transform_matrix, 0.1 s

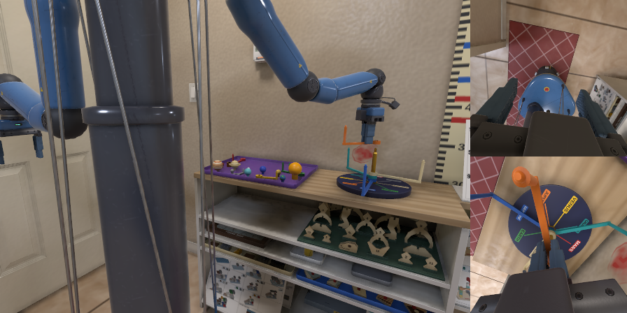R 238 -754 188, -1 0 -100, 100 1 -1, 9. L 281 452 165, 2 3 -100, 76 -65 0, 94. Base. Camera -643 -110 339, 97 -15 -21, -16 -99 -1
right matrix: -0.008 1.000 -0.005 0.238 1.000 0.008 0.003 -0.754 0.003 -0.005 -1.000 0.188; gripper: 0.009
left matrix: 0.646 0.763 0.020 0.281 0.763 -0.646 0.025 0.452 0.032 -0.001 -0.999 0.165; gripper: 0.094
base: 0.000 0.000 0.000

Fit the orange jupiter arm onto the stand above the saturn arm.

right matrix: -0.008 1.000 -0.001 0.237 1.000 0.008 -0.003 -0.754 -0.003 -0.001 -1.000 0.178; gripper: 0.000
